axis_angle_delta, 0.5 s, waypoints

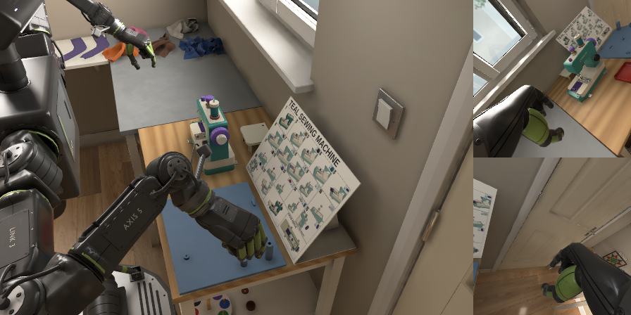R 408 -425 294, 12 -8 -99, 80 -59 14, 23, tips 15 20 124, 15 73 125, 7 44 74, -10 40 66, -22 39 59. L 329 492 257, 16 -7 -98, -89 42 -17, 29, tips 15 -16 124, 15 -77 125, 6 -43 74, -10 -40 66, -21 -39 60. Base. Camera 259 -878 930, 22 73 -64, 95 -30 -1

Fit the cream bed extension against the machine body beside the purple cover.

right position: 0.1 -1.0 -0.3; rotation: -0.48 -0.60 0.64 2.3; gripper: 2.3; thumb: 0.0 -0.1 0.0; index: 0.0 0.0 0.0; middle: 0.0 0.0 0.0; ring: 0.0 0.0 0.0; little: 0.1 0.0 0.0
left position: 0.1 0.0 0.0; thumb: 0.0 0.1 0.0; index: 0.0 0.0 0.0; middle: 0.0 0.0 0.0; little: 0.0 0.0 0.0
base: 0.0 0.0 0.0
